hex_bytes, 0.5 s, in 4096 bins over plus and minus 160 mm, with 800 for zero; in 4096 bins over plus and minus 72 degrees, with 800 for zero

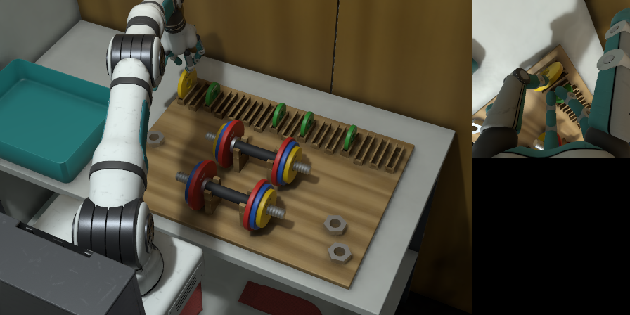R -179 1224 1506, 10 98 18, 89 0 -46, 17, tips 0 -20 144, 112 -36 130, 9 12 144, -9 12 144, -109 -35 133. Base. Camera 1354, -2 73 69, 100 3 0

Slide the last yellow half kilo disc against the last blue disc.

805804806800800800E2E8007AC84281D7F97E283F85E8437B88678417DD7F77DD800800800
